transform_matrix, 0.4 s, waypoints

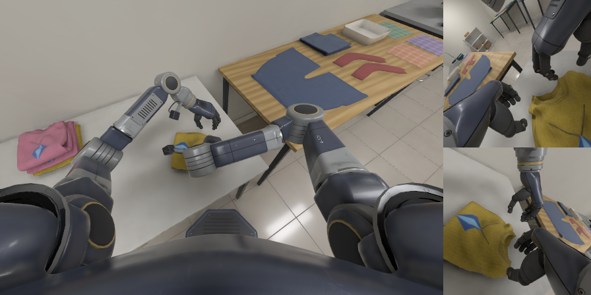R 363 44 893, 1 0 -100, 98 -20 1, 44, tips 15 17 124, 21 76 125, 4 76 125, -12 76 121, -28 79 109. L 505 63 893, 0 0 -100, 0 100 0, 40, tips 15 -19 124, 21 -74 125, 4 -74 125, -12 -75 122, -28 -77 109. Base. Head 0 60. Camera 101 1 1414, 50 0 -87, 0 -100 0
right matrix: 0.199 0.980 0.007 0.363 0.980 -0.199 0.001 0.044 0.002 0.006 -1.000 0.893; gripper: 0.044; thumb: 0.015 0.017 0.124; index: 0.021 0.076 0.125; middle: 0.004 0.076 0.125; ring: -0.012 0.076 0.121; little: -0.028 0.079 0.109
left matrix: -1.000 0.001 0.004 0.505 0.001 1.000 0.001 0.063 -0.004 0.001 -1.000 0.893; gripper: 0.040; thumb: 0.015 -0.019 0.124; index: 0.021 -0.074 0.125; middle: 0.004 -0.074 0.125; ring: -0.012 -0.075 0.122; little: -0.028 -0.077 0.109
base: 0.000 0.000 0.000
head: -0.001 1.048

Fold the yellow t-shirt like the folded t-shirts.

right matrix: -0.089 0.996 0.000 0.368 0.996 0.089 0.002 0.016 0.002 0.000 -1.000 0.907; thumb: 0.015 0.018 0.125
left matrix: -0.986 -0.169 0.001 0.525 -0.169 0.986 0.001 0.073 -0.001 0.001 -1.000 0.907; index: 0.021 -0.075 0.126; little: -0.027 -0.076 0.109
head: 0.000 1.046
